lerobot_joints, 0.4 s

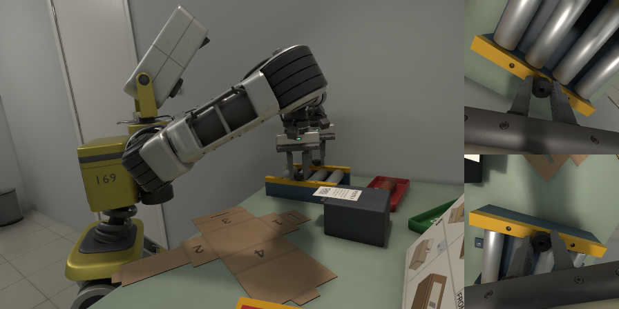R joints 120 31 -111 102 -66 81 -4, 423 -113 74, 0 0 -100, -93 36 0, 26. L joints 108 -4 -109 46 -64 89 -73, 546 -12 73, 0 0 -100, -87 49 0, 26. Torso joints 241. Base. Camera 80 -738 301, 24 95 -21, 96 -26 -9
{"right_j1.pos": 119.8, "right_j2.pos": 31.4, "right_j3.pos": -110.7, "right_j4.pos": 102.4, "right_j5.pos": -66.4, "right_j6.pos": 81.2, "right_j7.pos": -4.2, "right_grip.pos": 24, "left_j1.pos": 107.7, "left_j2.pos": -3.8, "left_j3.pos": -108.6, "left_j4.pos": 45.6, "left_j5.pos": -63.7, "left_j6.pos": 89.0, "left_j7.pos": -73.1, "left_grip.pos": 23, "t1.pos": 240.6, "forward.pos": 0.0, "left.pos": 0.0, "turn_left.pos": 0.0}

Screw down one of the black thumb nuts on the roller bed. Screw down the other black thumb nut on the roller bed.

{"right_j1.pos": 118.7, "right_j2.pos": 31.9, "right_j3.pos": -109.2, "right_j4.pos": 102.4, "right_j5.pos": -67.2, "right_j6.pos": 82.3, "right_j7.pos": -15.7, "right_grip.pos": 38, "left_j1.pos": 109.1, "left_j2.pos": -4.2, "left_j3.pos": -111.9, "left_j4.pos": 45.6, "left_j5.pos": -60.2, "left_j6.pos": 87.8, "left_j7.pos": -62.0, "left_grip.pos": 33, "t1.pos": 239.7, "forward.pos": 0.0, "left.pos": 0.0, "turn_left.pos": 0.0}
